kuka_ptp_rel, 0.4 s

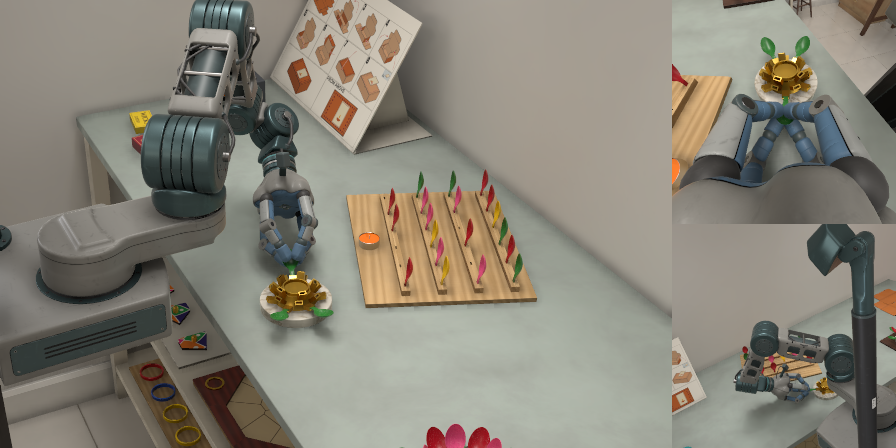R joints 1 -54 60 101 52 70 -102, 418 38 42, -28 -82 -50, -52 57 -63, 7, tips 0 -13 155, 11 0 155, 0 14 155, -12 0 156. Torso joints 585. Base. Camera -285 -1374 1085, 42 74 -53, 88 -48 1

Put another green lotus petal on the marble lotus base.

PTP_REL {A1 0.67, A2 -0.57, A3 -0.20, A4 0.74, A5 -0.97, A6 -0.58, A7 1.02}
GRIP(0.0)
SET_thumb({thumb_x 0.0, thumb_y 1.6, thumb_z -0.5})
SET_index({index_x -1.8, index_y 0.0, index_z -1.2})
SET_middle({middle_x 0.0, middle_y -2.4, middle_z -1.3})
SET_ring({ring_x 3.4, ring_y 0.0, ring_z -1.2})
